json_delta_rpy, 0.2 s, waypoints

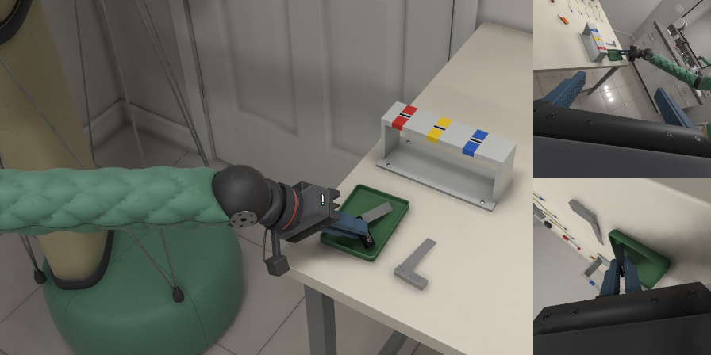R 529 -562 835, 78 17 -60, -62 29 -73, 9. L 531 19 1166, 5 -91 -41, -88 -24 42, 110. Camera 463 -1373 1736, -5 72 -69, 100 -1 -9

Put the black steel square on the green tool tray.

{"right": {"position": {"x": -0.1, "y": 0.3, "z": 0.0}, "rotation": {"roll": -0.1, "pitch": -0.1, "yaw": 0.0}, "grip": 0.24}, "left": {"position": {"x": -0.2, "y": -0.1, "z": 0.1}, "rotation": {"roll": -0.1, "pitch": -0.1, "yaw": 0.0}}}
